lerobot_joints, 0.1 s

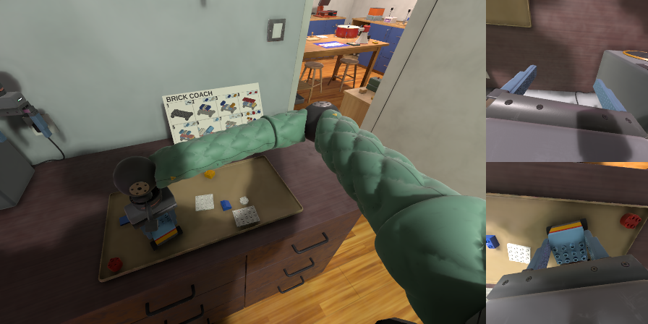R joints 81 15 -94 121 -101 89 -100, 498 148 79, 0 0 -100, -45 90 0, 62. L joints 80 66 -67 96 -93 104 -151, 775 520 261, 0 0 -100, 0 100 0, 110. Torso joints 640. Camera 144 -12 606, 73 -16 -66, -21 -98 1
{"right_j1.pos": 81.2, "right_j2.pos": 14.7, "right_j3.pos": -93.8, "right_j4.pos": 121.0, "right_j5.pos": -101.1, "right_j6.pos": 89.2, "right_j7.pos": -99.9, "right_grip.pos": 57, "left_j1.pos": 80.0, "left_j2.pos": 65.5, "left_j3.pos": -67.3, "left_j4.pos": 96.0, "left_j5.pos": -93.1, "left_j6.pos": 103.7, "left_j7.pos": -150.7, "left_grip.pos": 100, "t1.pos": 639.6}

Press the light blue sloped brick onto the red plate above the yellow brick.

{"right_j1.pos": 81.3, "right_j2.pos": 14.8, "right_j3.pos": -93.8, "right_j4.pos": 121.2, "right_j5.pos": -101.1, "right_j6.pos": 89.3, "right_j7.pos": -99.7, "right_grip.pos": 70, "left_j1.pos": 80.1, "left_j2.pos": 65.6, "left_j3.pos": -67.3, "left_j4.pos": 96.1, "left_j5.pos": -93.1, "left_j6.pos": 103.8, "left_j7.pos": -150.7, "left_grip.pos": 100, "t1.pos": 639.0}
